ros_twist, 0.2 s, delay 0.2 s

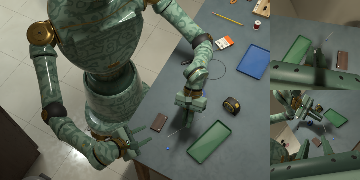R 605 -51 195, -20 84 -51, 93 1 -36, 35. L 612 122 116, 47 -41 -78, -80 -57 -18, 9. Camera 1052 -208 1324, -48 16 -86, 44 89 -8

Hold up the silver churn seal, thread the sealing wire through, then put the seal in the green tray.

right_twist: {linear: {x: -0.003, y: -0.003, z: 0.004}, angular: {x: 0.00, y: 0.00, z: 0.00}}
right_gripper: {position: 0.035}
left_twist: {linear: {x: 0.113, y: 0.118, z: -0.079}, angular: {x: -0.04, y: 0.39, z: 0.41}}
left_gripper: {position: 0.006}
